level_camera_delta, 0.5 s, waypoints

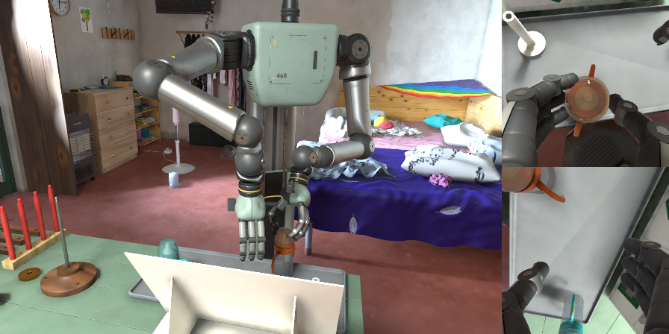R 1 489 853, 0 100 0, 12 0 -99, 85, tips 0 -52 145, 23 50 146, 0 50 147, -23 50 147. L 108 503 944, -25 83 -50, -90 -1 44, 45, tips 0 34 144, 23 -17 146, 0 -29 146, -23 -25 146. Base. Camera 645, 0 31 95, 100 -1 0

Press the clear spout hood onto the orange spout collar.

R500500501t500500500i500500500m500500500r500500500 L500521500500500500485t500469489i500514494m500515496r500515495 B500500500
